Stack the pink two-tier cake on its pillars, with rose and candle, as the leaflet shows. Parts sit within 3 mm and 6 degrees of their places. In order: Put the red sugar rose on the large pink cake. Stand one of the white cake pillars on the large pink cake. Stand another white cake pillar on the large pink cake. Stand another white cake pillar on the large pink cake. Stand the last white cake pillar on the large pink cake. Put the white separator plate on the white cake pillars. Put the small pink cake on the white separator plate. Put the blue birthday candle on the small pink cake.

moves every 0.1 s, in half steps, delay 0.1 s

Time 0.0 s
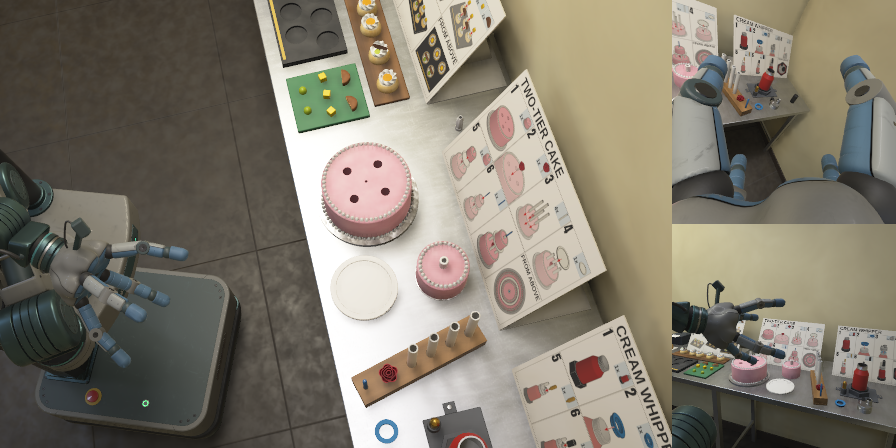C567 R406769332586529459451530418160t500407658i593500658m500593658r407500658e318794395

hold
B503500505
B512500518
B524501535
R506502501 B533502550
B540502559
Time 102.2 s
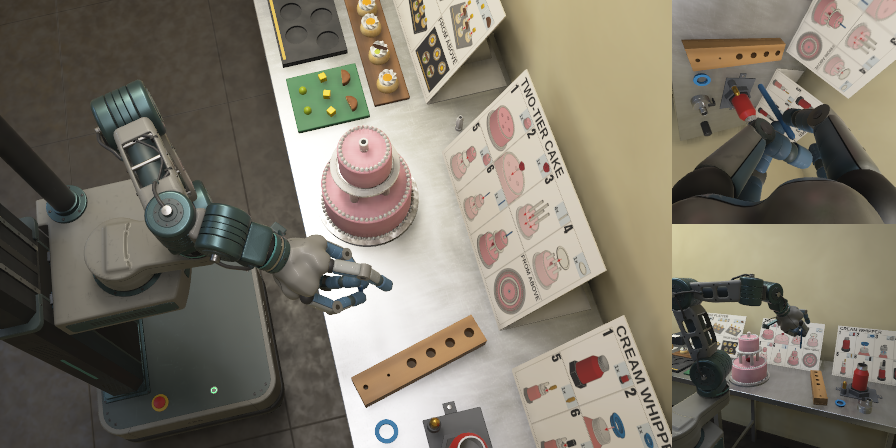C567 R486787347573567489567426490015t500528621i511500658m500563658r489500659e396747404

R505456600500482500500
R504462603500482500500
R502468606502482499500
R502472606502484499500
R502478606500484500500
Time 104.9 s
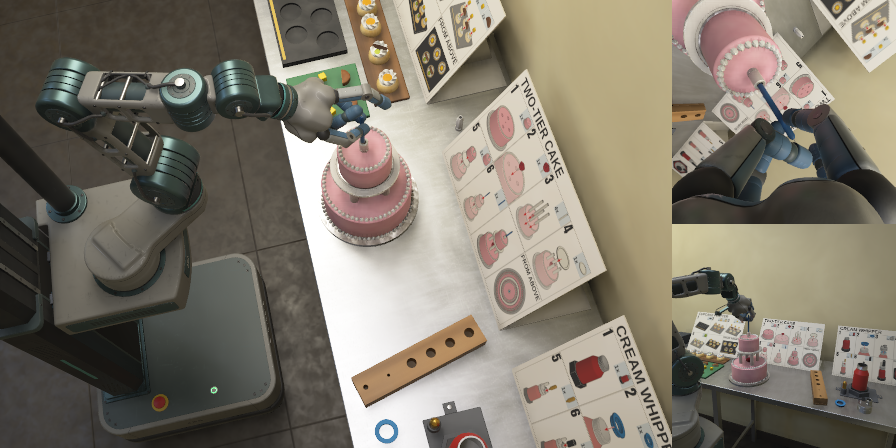C567 R487783420571568516567427516015t500528621i511500658m500563658r489500659e371748416

R500508500
R500506500
R500504500
hold
hold
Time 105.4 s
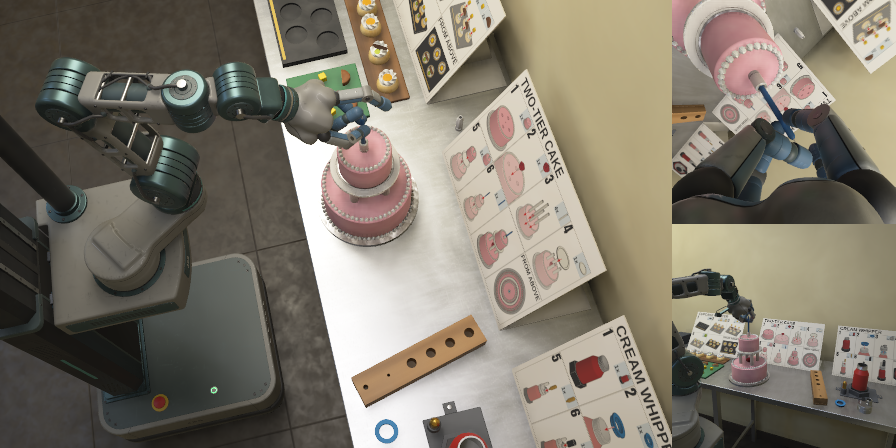C567 R487784420571568516567427516015t500528621i511500658m500563658r489500659e371748416

hold
R500508500
R500516500e497498510
R500520500
R498518501
R499510498
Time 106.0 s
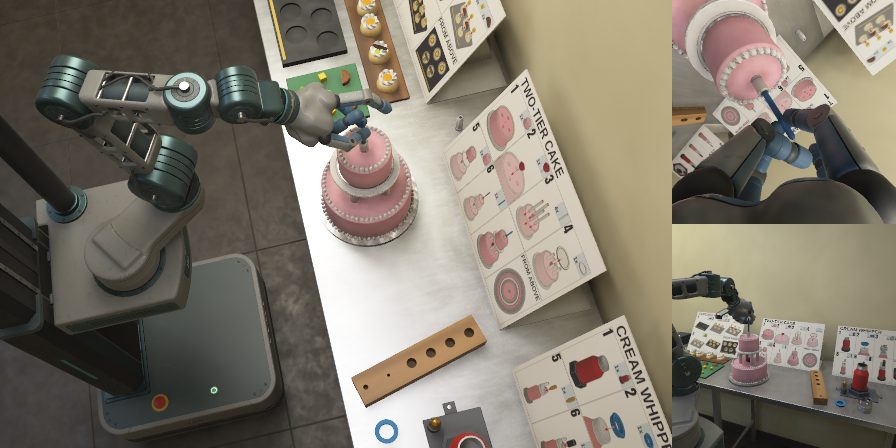C567 R487787420571568516567427516015t500528621i511500658m500563658r489500659e371747417

hold
hold
Ri507500500r493500500
hold
Ri507500500
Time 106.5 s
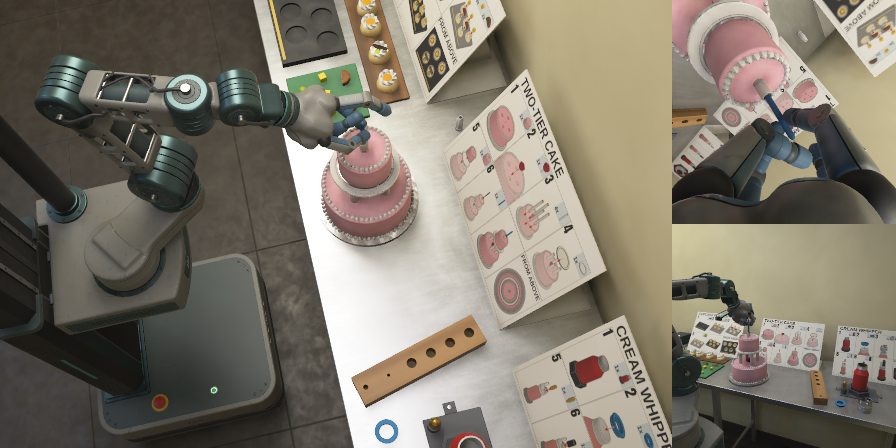C567 R487788420571568516567427516015t500528621i513500658m500563658r487500658e370747417

Ri507500500r493500500
Ri505500500
hold
Rr498500499
Ri501500499
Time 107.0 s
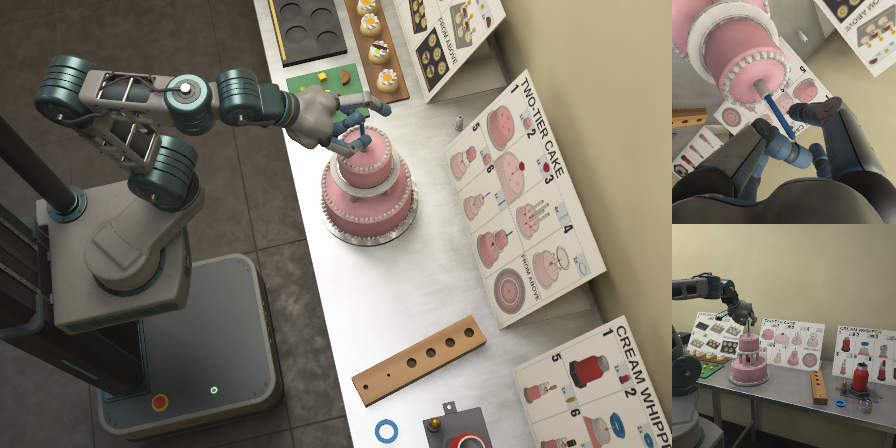C567 R487788420571568516567427516015t500528621i521500658m500563658r479500658e370747417

hold
hold
hold
R490484497
R477466496
R458452490
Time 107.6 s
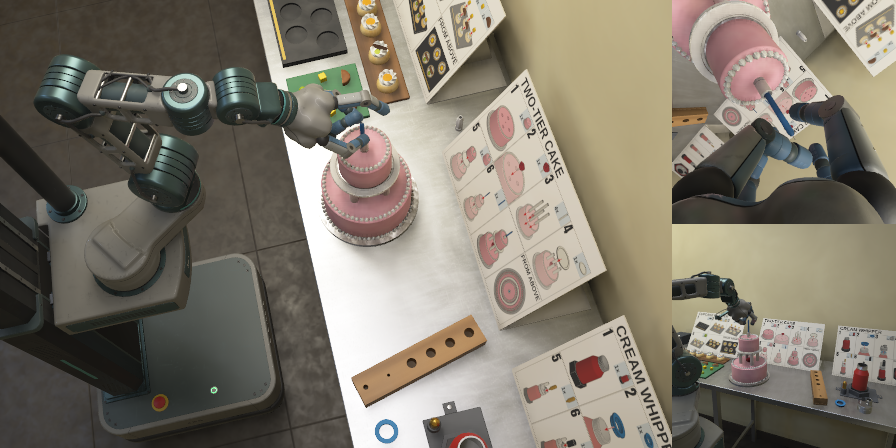C567 R486786420571568516567427516015t500528621i522500657m500563658r478500657e370748418

R442448487
R431452485
R428462484500498500500
R443476485
R462488488
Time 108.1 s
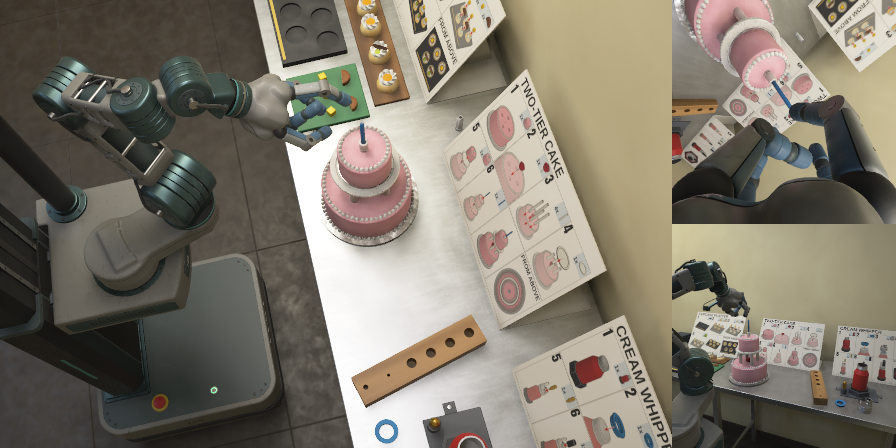C567 R469774416572567515565426516015t500528621i522500657m500563658r478500657e365757423

R479494495501498504500
hold
hold
hold
hold
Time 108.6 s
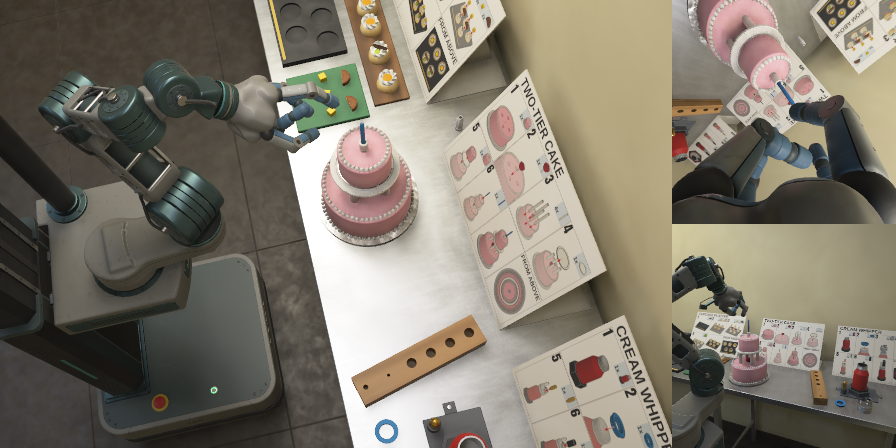C567 R465772415571568516566427516015t500528621i522500657m500563658r478500657e367760418

hold
hold
hold
hold
hold
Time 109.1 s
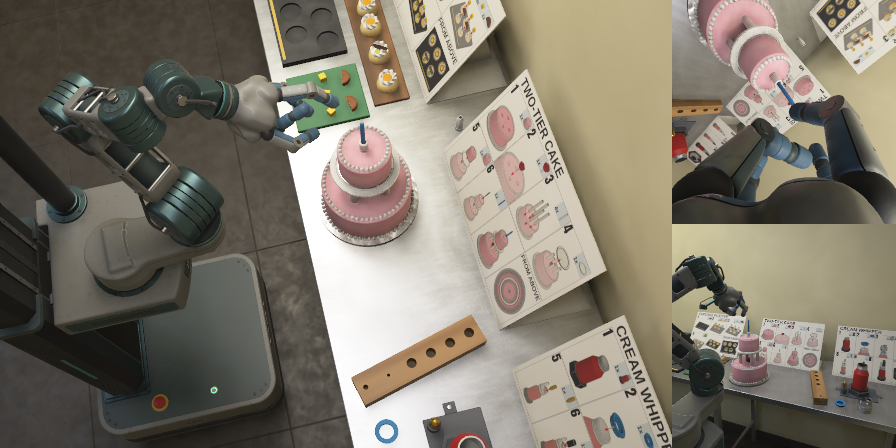C567 R465772415571568516566427517015t500528621i522500657m500563658r478500657e367760418

hold
hold
hold
hold
hold
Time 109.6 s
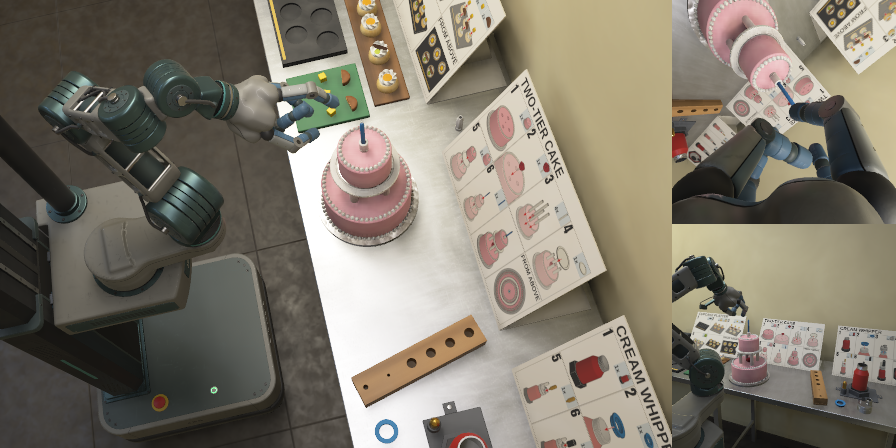C567 R465772415571568516566427517015t500528621i522500657m500563658r478500657e367760418

done
